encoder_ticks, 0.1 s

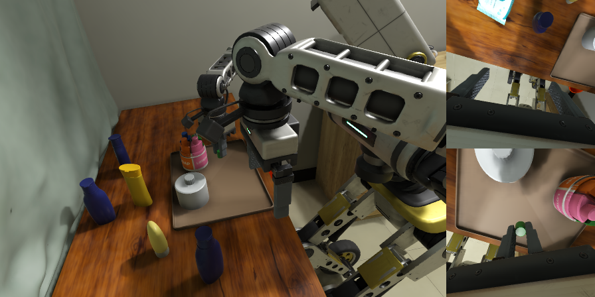R joints 120 48 -110 108 -70 87 26, 414 -198 116, 0 1 -100, 51 -86 0, 19. L joints 142 34 -111 92 -48 99 -126, 394 154 282, 0 0 -100, 0 -100 0, 110. Torso joints 229. Base. Camera 505 464 585, -12 -81 -57, -97 22 -11
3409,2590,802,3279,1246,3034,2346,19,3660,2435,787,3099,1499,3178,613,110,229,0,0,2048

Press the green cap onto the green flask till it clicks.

3439,2630,791,3191,1253,3092,2225,9,3660,2435,787,3100,1499,3177,614,110,230,0,0,2048
